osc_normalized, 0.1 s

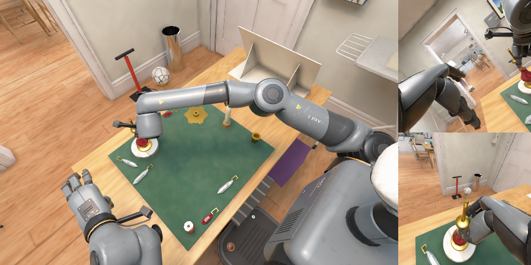R 708 137 146, 30 37 -88, 68 -73 -8, 2, tips 17 33 122, 24 57 123, 6 45 64, -14 43 57. L 559 353 240, 57 0 -82, -82 0 -57, 96, tips 17 13 122, 29 -106 123, 6 -107 125, -18 -107 121. Camera 240 243 762, 39 -37 -84, -72 -70 -3

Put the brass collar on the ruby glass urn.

[-0.002, 0.000, -0.024, 0.000, 0.000, 0.000, 1.00, 0.000, 0.000, 0.000, 0.000, 0.000, 0.000, 0.000, 0.000, 0.000, 0.000, 0.000, 0.000, 0.000, 0.000, 0.000, 0.000, 0.000, 0.000, -1.00, 0.000, 0.000, 0.000, 0.000, 0.000, 0.000, 0.000, 0.000, 0.000, 0.000, 0.000, 0.000]
